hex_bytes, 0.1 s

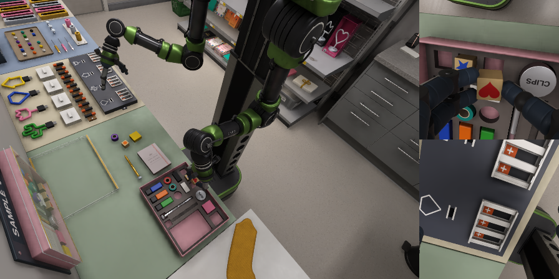R -342 772 869, 0 100 0, 45 0 89, 126, tips 0 -75 146, 12 74 147, -12 74 147. L 76 808 384, -11 98 15, 61 19 -77, 19, tips 0 19 145, 12 -18 147, -12 -17 147. Base. Camera 1730, 13 80 58, 99 -16 0

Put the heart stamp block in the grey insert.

80080080080080080000080080080080080080080080080080680B86281480180EF5C800800800800800800800800800800800800
